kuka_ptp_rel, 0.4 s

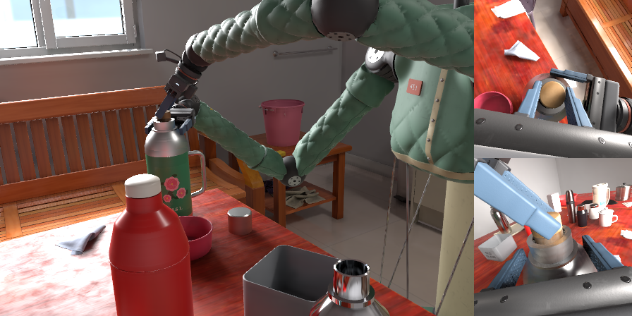R joints 24 28 2 108 -94 66 -39, 822 -290 273, 55 82 -14, 83 -55 1, 92. L joints 108 5 -104 89 -105 58 64, 824 -290 325, 52 -30 -80, -50 -87 0, 38. Torso joints 618. Base. Camera 1090 975 573, -34 -89 -29, -93 37 -4

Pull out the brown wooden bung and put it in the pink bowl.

R: PTP_REL {A1 -0.08, A2 0.06, A3 0.08, A4 0.32, A5 -0.02, A6 -0.01, A7 0.16}
R: GRIP(90.0)
L: PTP_REL {A1 0.46, A2 0.24, A3 0.44, A4 0.37, A5 0.31, A6 0.46, A7 -0.07}
L: GRIP(0.0)
